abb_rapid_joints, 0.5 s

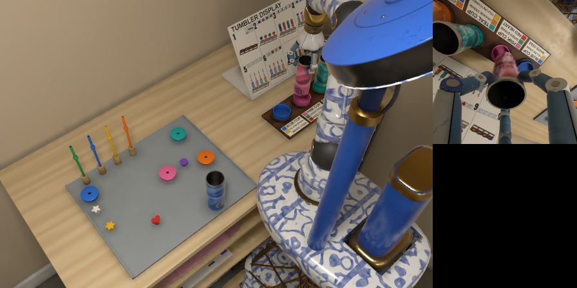R joints 49 21 11 101 -4 58 -129, 403 -287 1064, 0 0 -100, -5 100 0, 50, tips 0 -31 146, 29 17 146, -30 18 146. Torso joints 593. Base. Camera -294 674 2084, 48 -38 -79, -64 -77 -2
MoveAbsJ [48.5,20.8,10.6,101.4,-4.2,58.0,-129.3], vmax, fine, tool0;
g_MoveTo 50.0;
Set_thumb [0.0,-30.7,145.7];
Set_index [28.9,17.4,146.0];
Set_middle [-29.6,18.0,145.7];
Set_torso [593.2];
Set_base [0.0,0.0,0.0];

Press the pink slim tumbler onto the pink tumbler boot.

MoveAbsJ [49.4,22.8,10.0,100.1,-4.7,56.9,-130.5], vmax, fine, tool0;
g_MoveTo 35.1;
Set_thumb [0.0,-0.8,131.7];
Set_index [-9.8,-5.5,122.5];
Set_middle [9.1,-3.2,121.9];
Set_base [0.1,0.0,0.0];
